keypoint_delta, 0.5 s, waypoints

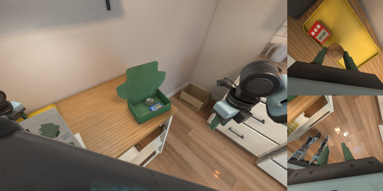R 279 369 226, 0 100 1, 94 0 34, 40. L -644 515 315, -15 99 2, 20 1 98, 54. Base. Head 15 44. Camera 593, 0 70 72, 100 0 0

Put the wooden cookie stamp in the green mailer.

R500500500 L661451564504499496496499512 B500500500
